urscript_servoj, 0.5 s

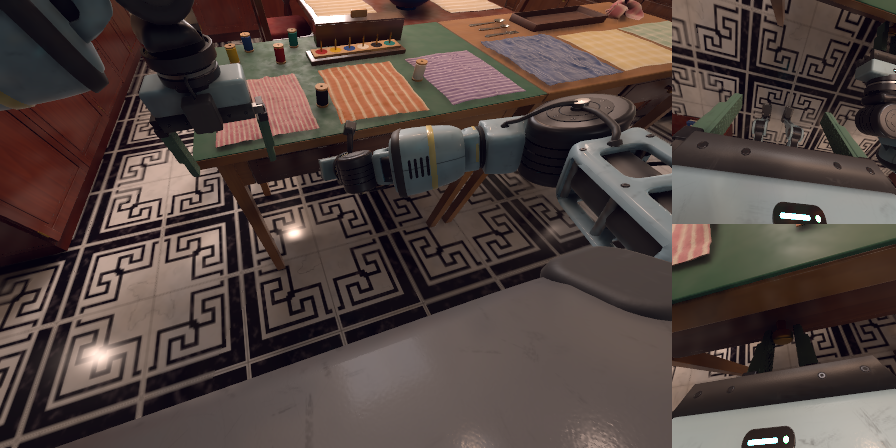R joints 119 32 -109 94 -161 57 -84, 703 -160 689, 82 0 -57, 0 -100 0, 27. L joints 139 18 -88 86 102 -96 69, 547 54 884, 0 0 -100, 0 -100 0, 110. Torso joints 244. Base. Camera 229 -21 1130, 52 -16 -84, -30 -96 0
servoj([2.0774, 0.5527, -1.9043, 1.6338, -2.8047, 0.9993, -1.4593]) # right
rq_move(192) # right
servoj([2.4337, 0.3168, -1.5438, 1.5016, 1.7756, -1.6794, 1.2005]) # left
rq_move(0) # left
set_torso([0.244])
set_base([0.000, 0.000, 0.0000])

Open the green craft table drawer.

servoj([2.0761, 0.5735, -1.9047, 1.6846, -2.8207, 1.0323, -1.4453]) # right
rq_move(253) # right
servoj([2.4357, 0.3178, -1.5429, 1.5076, 1.7763, -1.6798, 1.2056]) # left
set_base([0.000, 0.000, -0.0001])
